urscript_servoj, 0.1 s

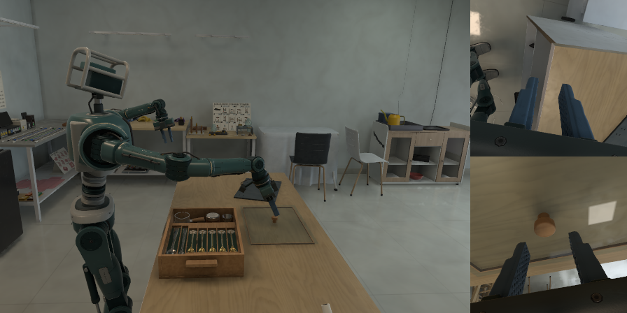R joints 81 43 -84 54 -107 64 28, 669 -417 1032, 41 -11 -91, 26 97 -1, 46. L joints 33 88 -14 120 -84 93 104, 373 379 1164, 22 -10 -97, 92 -30 24, 25. Torso joints 502. Base. Camera 93 -1541 1577, 33 91 -25, 94 -33 2
servoj([1.4154, 0.7552, -1.4642, 0.9395, -1.8710, 1.1154, 0.4971]) # right
rq_move(148) # right
servoj([0.5826, 1.5273, -0.2482, 2.1022, -1.4611, 1.6301, 1.8130]) # left
rq_move(197) # left
set_torso([0.502])
set_base([0.000, 0.000, 0.0000])

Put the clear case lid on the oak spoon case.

servoj([1.3736, 0.7435, -1.4675, 0.9182, -1.8782, 1.0678, 0.4978]) # right
servoj([0.5816, 1.5295, -0.2484, 2.1025, -1.4601, 1.6279, 1.8126]) # left
